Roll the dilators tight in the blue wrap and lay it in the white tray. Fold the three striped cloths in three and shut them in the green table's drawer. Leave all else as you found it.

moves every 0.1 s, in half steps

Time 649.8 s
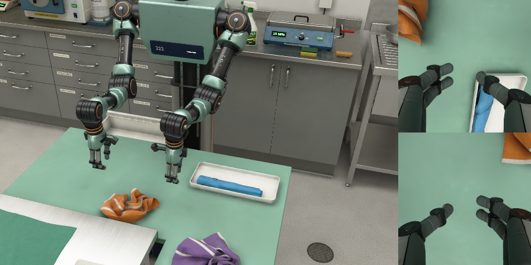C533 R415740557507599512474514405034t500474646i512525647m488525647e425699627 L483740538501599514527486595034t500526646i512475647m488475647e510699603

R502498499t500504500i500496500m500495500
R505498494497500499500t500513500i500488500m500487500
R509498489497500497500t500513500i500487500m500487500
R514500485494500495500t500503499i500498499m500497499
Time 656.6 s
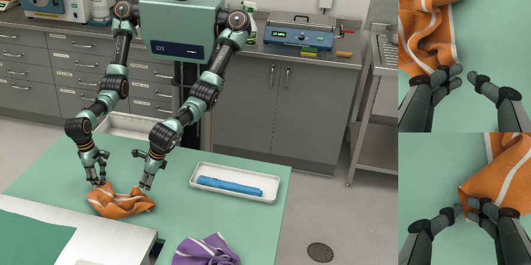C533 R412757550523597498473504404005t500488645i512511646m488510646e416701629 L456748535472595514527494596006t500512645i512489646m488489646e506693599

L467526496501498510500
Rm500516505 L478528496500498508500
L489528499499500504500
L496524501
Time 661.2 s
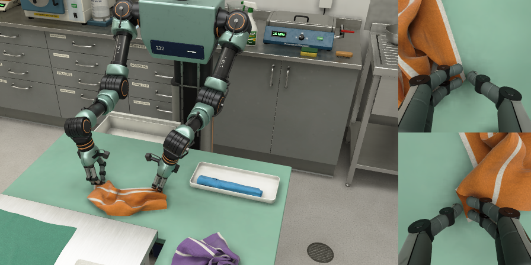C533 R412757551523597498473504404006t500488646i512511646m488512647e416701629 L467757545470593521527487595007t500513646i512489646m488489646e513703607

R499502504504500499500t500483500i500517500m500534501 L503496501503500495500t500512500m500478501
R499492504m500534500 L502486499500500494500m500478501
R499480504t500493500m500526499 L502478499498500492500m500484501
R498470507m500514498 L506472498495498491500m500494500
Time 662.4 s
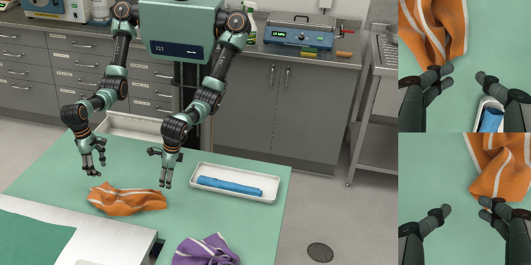C533 R411745553526597497473505404040t500471646i512528646m488529647e415702631 L476746538489599507517496598032t500525646i512476646m488476647e510703608

L514498491496498495500
hold
hold
hold
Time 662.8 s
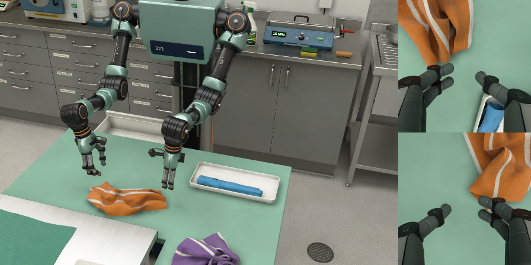C533 R411745553526597498473505404040t500471646i512528646m488528647e415702631 L478746537491599505516497599032t500525646i512476646m488476647e510702608

B499496500
B495484500
B491470499
B489463499
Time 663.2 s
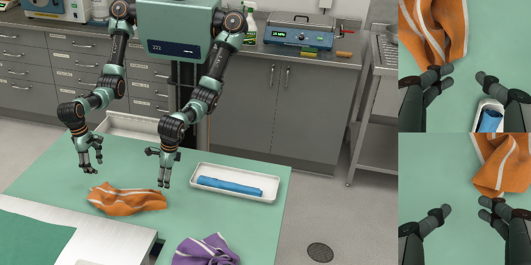C533 R405745557525597498473505404040t500471646i512528646m488528647e410702635 L472747541490599505516496599032t500525646i512476646m488476647e505703611

B491469499
B496483500
R511498496500500500500
L520504490
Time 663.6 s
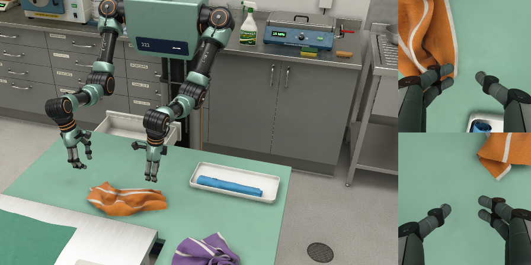C533 R397745562527596497473505404040t500471646i512528646m488528647e402702639 L463746545491600505517497599032t500525646i512476646m488476647e497702615

hold
hold
hold
hold
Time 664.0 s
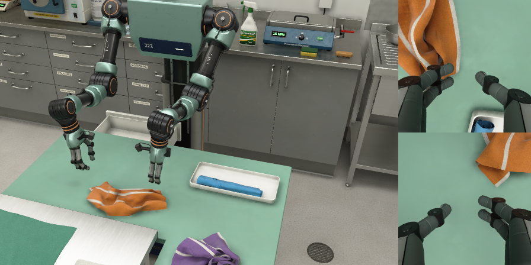C533 R399744561526597498473505404040t500471646i512528646m488528647e403703639 L465746544491599505516497599032t500525646i512476646m488476647e498703615

hold
hold
hold
hold
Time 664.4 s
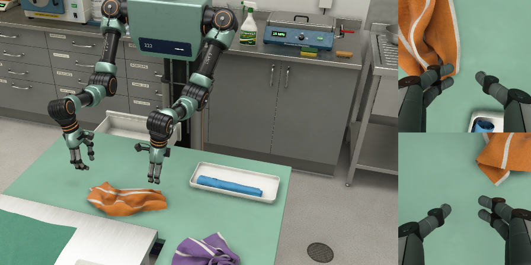C533 R398745561526596497473505404040t500471646i512528646m488528647e402702639 L465746544491599505517497599032t500525646i512476646m488476647e498702615

L499496503500502500500t500502500i500498500m500498500
L499498503500506500500
L498498501497512499500
L499498498497516499500
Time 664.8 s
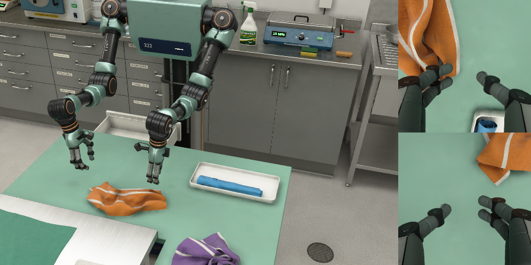C533 R398745561526596497473505404040t500471646i512528646m488528647e402702639 L465746544491600505521497598035t500527646i512475646m488474647e497702615

L499498496497524499500
L499498496496528499500
L496498495496532499500
L494500495496536499500
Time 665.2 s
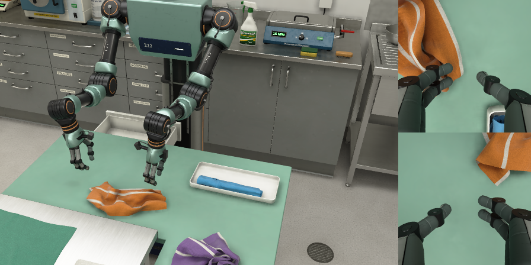C533 R398745561526596497473505404040t500471646i512528646m488528647e402702639 L464746543493600504543499590036t500527646i512474646m488474647e496701614

L494500495495536497500
L496500495495536497500
L496500495497538499500
L496500495496538499500
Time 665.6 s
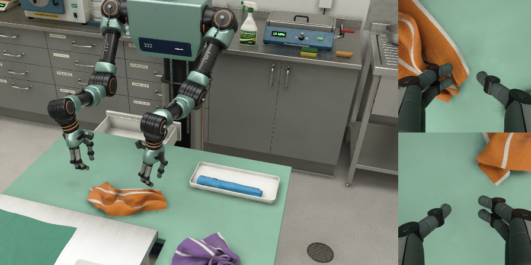C533 R398745561526596497473505404040t500471646i512528646m488528647e402702639 L463747541496600503566501575036t500527646i512474646m488474647e495699613

L496502495495536497500
L496502495495536497500
L496500495496536499500
L497502497497536499500
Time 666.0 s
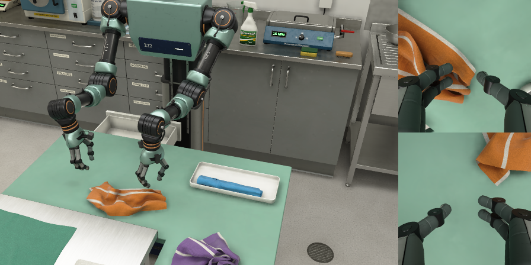C533 R398745561526596497473505404040t500471646i512528646m488528647e402702639 L462748540497600501583502555036t500527646i512474646m488474647e494699613

L496506495497536499500
L496506495497536499500
L496506495498534501500
L494506495498532501500
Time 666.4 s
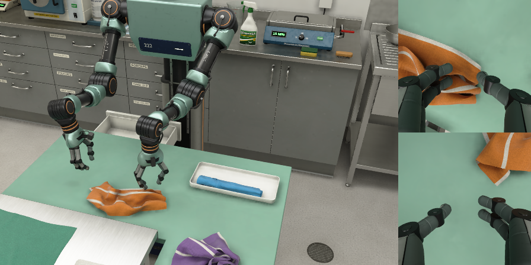C533 R398745561526596497473505404040t500471646i512528646m488528647e402702639 L461749538498600500594502535036t500527646i512474646m488474647e494697611

L497508499498526501500
L497506499500520500500
L500504500500512500500
L500500500500508500500
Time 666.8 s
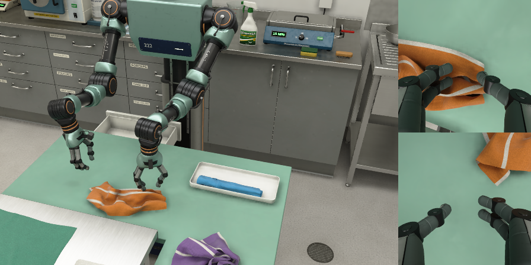C533 R398745561526596497473505404040t500471646i512528646m488528647e402702639 L460751537498600500598502520036t500527646i512474646m488474647e493696610

hold
hold
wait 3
L503496503
hold
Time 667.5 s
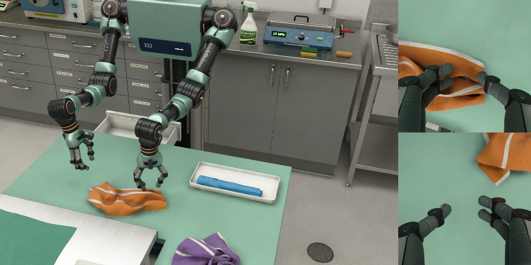C533 R398745561526596497473505404040t500471646i512528646m488528647e402702639 L460751537498600500598502518036t500527646i512474646m488474647e493696610

hold
hold
L501502504
L501506504
L501512502
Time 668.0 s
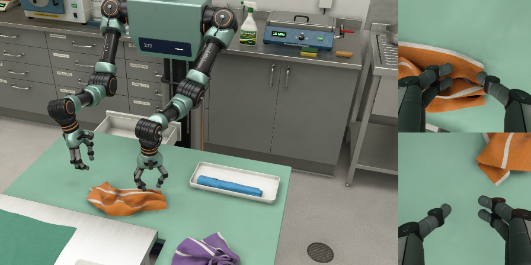C533 R398745561526596497473505404040t500471646i512528646m488528647e402702639 L460752538498600500598502518036t500527646i512474646m488474647e494697611

L501516502497502499500
L501518502
L499516503
L501512502
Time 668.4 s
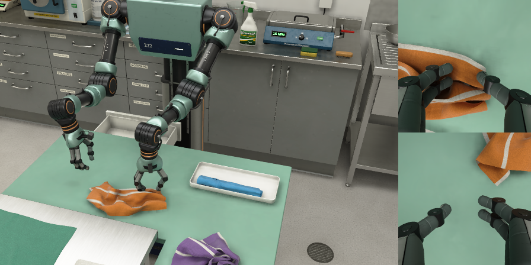C533 R398745561526596497473505404040t500471646i512528646m488528647e402702639 L460756537499600499598501517036t500527646i512474646m488474647e494697611

L501508502
L501504502
hold
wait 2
L501500504
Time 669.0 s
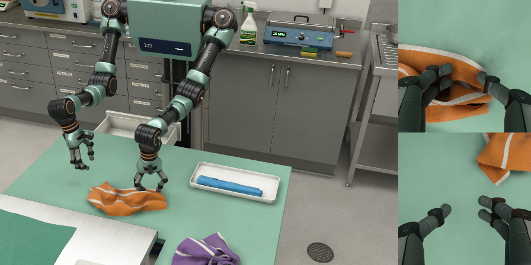C533 R398745561526596497473505404040t500471646i512528646m488528647e402702639 L460757537499600499598501517036t500527646i512474646m488474647e494697611

L501502504
L501504502
L501504502
L503506503
